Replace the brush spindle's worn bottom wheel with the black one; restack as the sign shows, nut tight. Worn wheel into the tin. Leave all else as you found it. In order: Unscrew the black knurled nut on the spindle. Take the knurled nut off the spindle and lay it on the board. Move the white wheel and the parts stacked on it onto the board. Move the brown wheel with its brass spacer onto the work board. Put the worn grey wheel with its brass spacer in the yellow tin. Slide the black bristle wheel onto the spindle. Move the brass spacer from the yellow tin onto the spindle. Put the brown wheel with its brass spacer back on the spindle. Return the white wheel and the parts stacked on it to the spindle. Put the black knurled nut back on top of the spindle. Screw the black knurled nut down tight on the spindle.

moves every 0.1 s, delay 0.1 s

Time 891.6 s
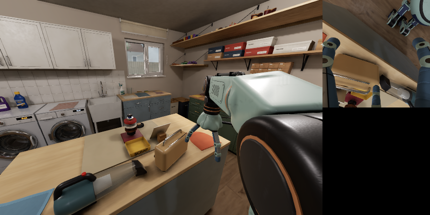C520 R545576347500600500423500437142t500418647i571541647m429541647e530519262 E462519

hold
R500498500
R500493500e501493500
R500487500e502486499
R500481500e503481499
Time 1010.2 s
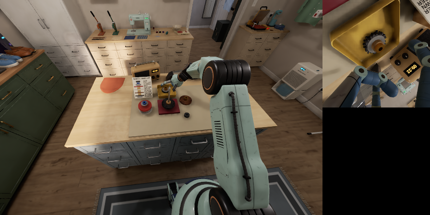C551 R510642424460580545447440560101t500526597i565537647m436537647e543552320 E494551

R494512503
R499504501
Rt500499498
Rt500499499
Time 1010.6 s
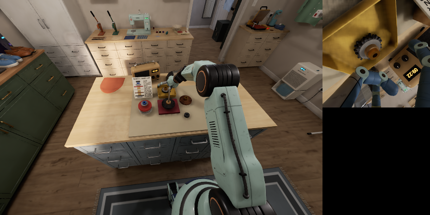C551 R508646426460579547449438560101t500527598i565537647m436537647e542554322 E494551

Rt500499498i496498500m503499500
Ri488494503m511494503
Ri488494503m511494503
Ri489494502m511493502
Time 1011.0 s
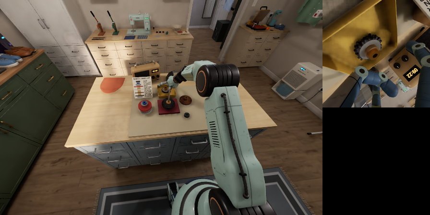C551 R508646426460579547449438560091t500526596i558533648m441534649e542554322 E494551

Ri489493501m511493501
Rt500500501i489493501m511493501
Ri489493500m511494500
Rt500501502i489494500m511494500
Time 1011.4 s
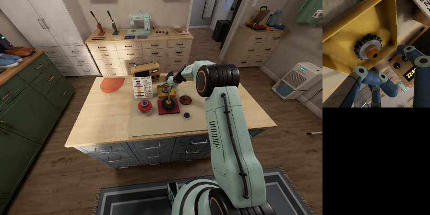C551 R508646426460579547449438560071t500526596i545526650m455526650e542554322 E494551

Ri491495499m509495499
Ri493496499m507496499
Rt500501501i495497498m505497498
Rt500501502i496498498m504498498
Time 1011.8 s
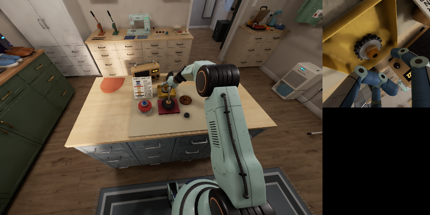C551 R508646426460579547449438560055t500527598i534519649m465520649e542554322 E494551

Rt500501502i496498498m504498498
R500501500t500501503
R499507500m502499499
R499513500
R499516500
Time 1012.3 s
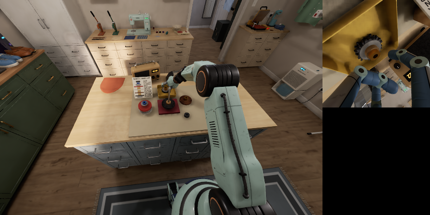C551 R507647426460579547449438560050t500528602i530517647m470518647e542554322 E494551

R500514501
R500509501
R500503500
hold
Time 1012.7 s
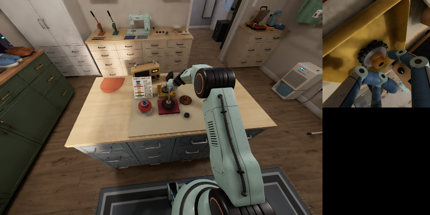C551 R507653426460579547449438560049t500529602i530517647m470517647e541558324 E494551

hold
Ri493496500m506496500
Ri495497501m505497501
Ri495497501m505497501
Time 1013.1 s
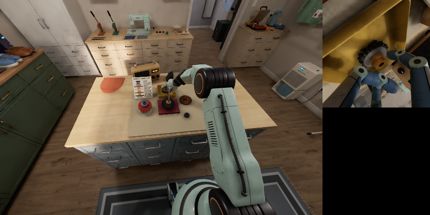C551 R507652426460579547449438560045t500529602i527515647m473516647e541557323 E494551

Ri495497501m505498501
Rm505498501
Ri495497501m505497501
Ri495497501m504497501
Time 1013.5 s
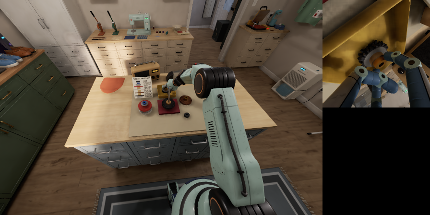C551 R507652426460579547449438560037t500529602i522512648m478513648e541557323 E494551

Ri495497501m505497501
hold
Ri495498500
Ri493498500m506497500
Rm507497499
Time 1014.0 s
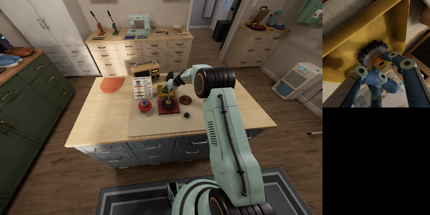C551 R507652426460579547449438560034t500529602i520510651m480511651e541557324 E494551

Ri492497497m509496497
Ri488495495m511495496
hold
Ri489497497m510497497
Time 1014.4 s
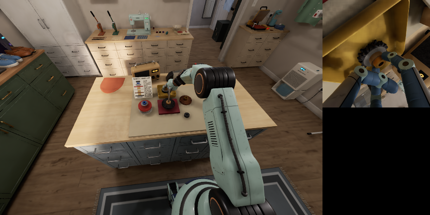C551 R507652426460579547449438560032t500529602i519509651m480510651e541557324 E494551

hold
hold
Ri489497496
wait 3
R500491500
R501479499
R507465494500498500500
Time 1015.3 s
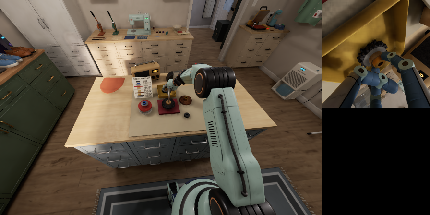C551 R507651426460579547449438560032t500529602i519509651m480509651e542557323 E494551

R513459486500496500500
R520459478500493501500
R525463471500491501500
R526465468500490501500
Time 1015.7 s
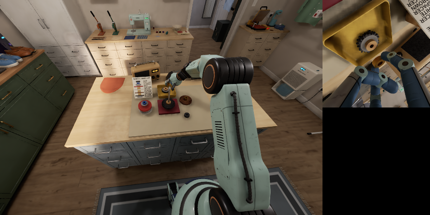C551 R514633419456578544445438555031t500529602i519508651m480508651e547541314 E494551

R523463465501489501500
R513463464500488501500
R503462463500488501500
R493462462500488500500
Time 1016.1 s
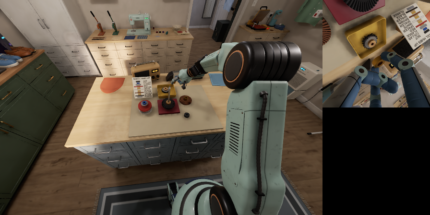C551 R521619405449577538439436547031t500529602i519508651m480508651e551531305 E494551

R485465462500489500500
R480468461500489501500
R480475463500489501500
R487494475499492501500
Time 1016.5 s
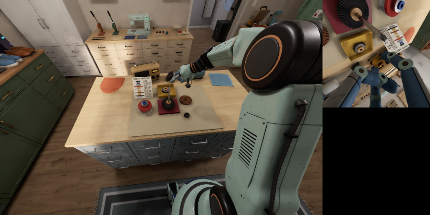C551 R515603386443576530432435534031t500529602i519508651m480508651e550518288 E494551

R494512489499496501500
R497513497
R499505499
hold
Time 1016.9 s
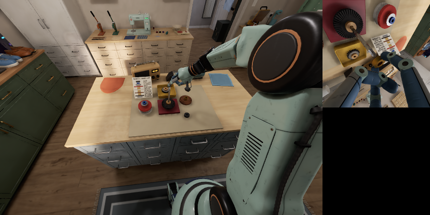C552 R513605381440576526431435531031t500529602i519508651m480508651e550518287 E494551

hold
hold
R499502500499500499500
R499503500499500498500
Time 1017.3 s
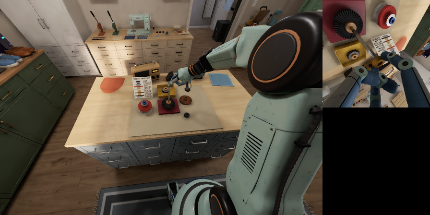C551 R513605381441576526430435531031t500529602i519508651m480508651e550518288 E494551

R499503500
R500503500500500499500
R500504500
R500504500
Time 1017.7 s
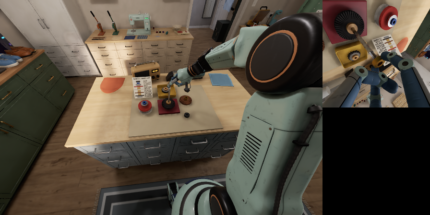C551 R513606381442577525429437531031t500529602i519508651m480508651e550518288 E494551

R500504500
R501505500
R500505500
R500505500
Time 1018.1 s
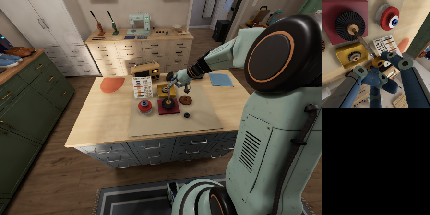C551 R513608381442578525429437531031t500529602i519508651m480508651e549519289 E494551

R500505499
R500505499
R500505500
R500505500
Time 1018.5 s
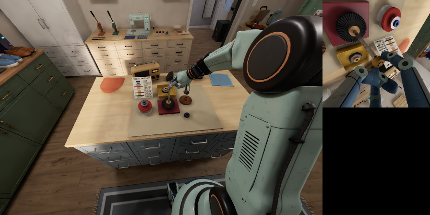C551 R513611381442578525429437531031t500529602i519508651m480508651e549519290 E494551

R500505500
R500505500
R500505500
R500504500
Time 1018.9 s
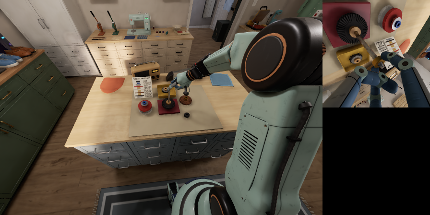C551 R513613381442578525429437531031t500529602i519508651m480508651e549520291 E494551

R500502500
hold
hold
R501511500
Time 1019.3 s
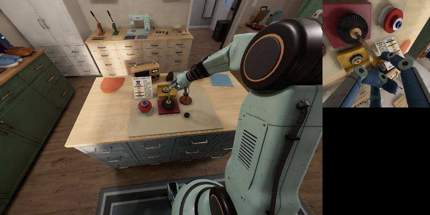C551 R513614381442578525429437531031t500529602i519508651m480508651e549520291 E494551

R501522500
R500529500
R500532500
R500534499
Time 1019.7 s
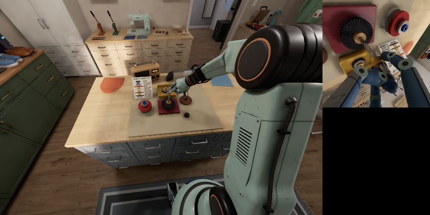C551 R513626381442577525429437531031t500529602i519508651m480508651e549524297 E494551

R500533500
R500534500
R500532500
R500525499
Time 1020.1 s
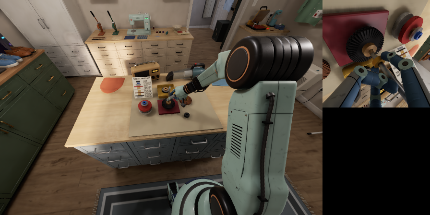C551 R513639381442577525429437531031t500529602i519508651m480508651e549529302 E494551

R500515499
R500507499
hold
hold
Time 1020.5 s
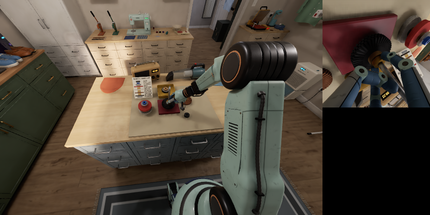C551 R513644381442577525429437531031t500529602i519508651m480508651e549532306 E494551

R500500500
Ri506504500m494504500
Ri510506502m490506502
Ri511506502m489506502
Ri511507502m489507502
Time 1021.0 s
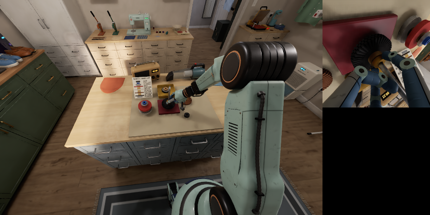C551 R513644381442577525429437531038t500529602i523511651m476511651e549533306 E494551

Ri511508501m489508501
Ri511508501m490508501
Ri510507500m491507500
Ri509506499m493506499
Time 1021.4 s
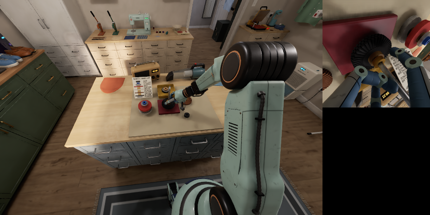C551 R513644381442577525429437531059t500529602i536520653m462520654e549532306 E494551

Ri507505499m494505499
Ri508505498m494504498
Ri508505498m493504498
Ri508505498m493504498
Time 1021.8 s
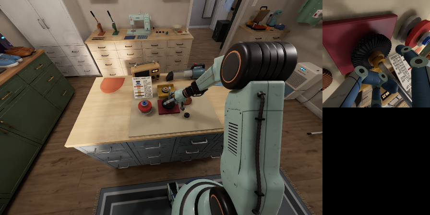C551 R513644381442577525429437531075t500529602i547527652m454527652e549532306 E494551

Ri509505498m492505498
R501499500i513508496m487507496
R505491498i511507496m487507496
R512483495
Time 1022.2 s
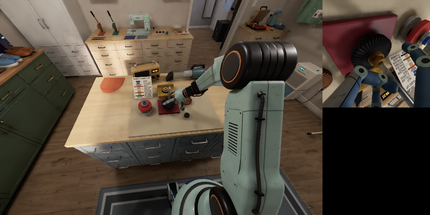C551 R513644381442577525429437531093t500529602i559534649m442533649e550532305 E494551

R526480491m495503498
R538482491499500499500
R545490504498500496500t500499499i501500500
R544502518497500494500t500499497
